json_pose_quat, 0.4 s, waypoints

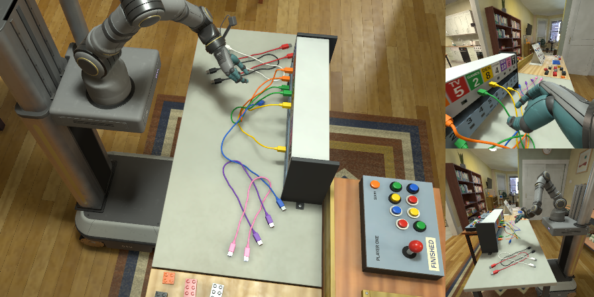R 457 84 195, 73 4 -68, 6 -100 0, 11, tips 13 23 104, 13 56 105, 5 36 62. Base. Camera 491 -824 1262, -6 51 -86, 99 12 0
{"arm": {"position": [0.457, 0.084, 0.195], "rotation": [0.012, -0.917, -0.025, -0.397], "gripper": 0.011, "thumb": [0.013, 0.023, 0.104], "index": [0.013, 0.056, 0.105], "middle": [0.005, 0.036, 0.062]}, "base": [0.000, 0.000, 0.000]}

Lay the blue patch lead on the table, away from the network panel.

{"arm": {"position": [0.473, -0.061, 0.123], "rotation": [0.099, -0.894, -0.243, -0.362], "gripper": 0.012, "thumb": [0.013, 0.022, 0.104], "index": [0.013, 0.057, 0.105], "middle": [0.005, 0.036, 0.063]}}
